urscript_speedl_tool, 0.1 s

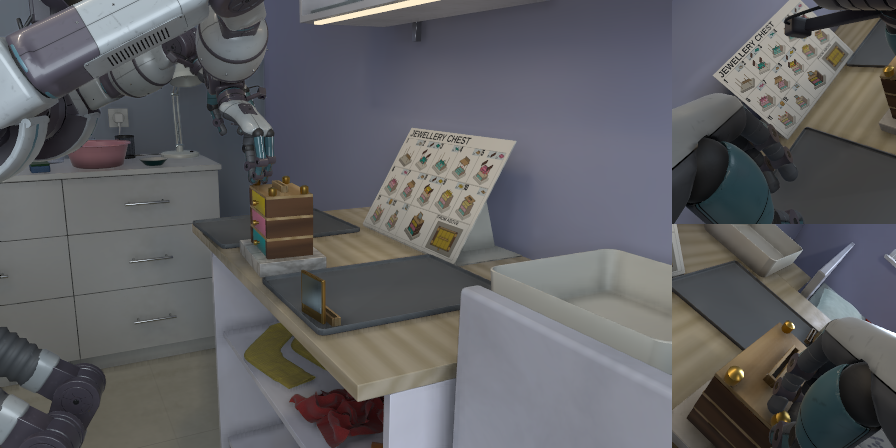R -179 204 1337, -1 100 -5, 57 -3 -82, 6, tips 20 45 152, 34 72 154, 9 72 154. L -274 118 1598, 6 100 0, -100 6 8, 28, tips 22 -34 153, 34 -83 155, 9 -82 154. Base. Camera 388, 0 23 97, 100 0 0

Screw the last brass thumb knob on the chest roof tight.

speedl(in_tool([0.004, 0.000, -0.003, 0.02, -0.01, 0.37]), a=5) # right
rq_move(255) # right
set_thumb([0.000, 0.000, 0.000]) # right
set_index([0.000, 0.000, 0.000]) # right
set_middle([0.000, 0.000, 0.000]) # right
speedl(in_tool([0.000, 0.000, 0.000, 0.00, 0.00, 0.00]), a=5) # left
rq_move(194) # left
set_thumb([0.000, 0.000, 0.000]) # left
set_index([0.000, 0.000, 0.000]) # left
set_middle([0.000, 0.000, 0.000]) # left
set_base([0.000, 0.000, 0.00])
